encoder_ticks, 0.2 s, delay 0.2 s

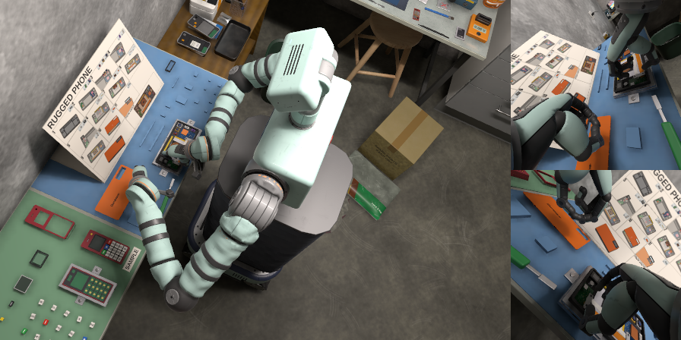R joints 42 8 -77 104 45 -125 132, 319 75 826, -1 1 -100, 100 1 -1, 16, tips 14 19 90, 14 59 91, 6 37 62. L joints 14 55 -30 123 -145 67 158, 374 198 863, 0 0 -100, -64 77 0, 0, tips 12 -36 88, 17 -43 89, 6 -37 54. Torso joints 295. Base. Camera 80 625 2297, -1 -40 -92, -91 -38 17
2530,2136,1177,3236,2560,627,3549,16,14,19,90,14,59,91,6,37,62,2207,2673,1709,3442,398,2816,3848,0,12,-36,88,17,-43,89,6,-37,54,295,0,0,2048

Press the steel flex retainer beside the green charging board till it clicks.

2533,2134,1169,3231,2553,624,3555,16,14,19,90,14,59,91,6,37,62,2207,2673,1709,3442,398,2816,3848,0,15,-40,85,18,-39,87,6,-37,52,295,0,0,2048
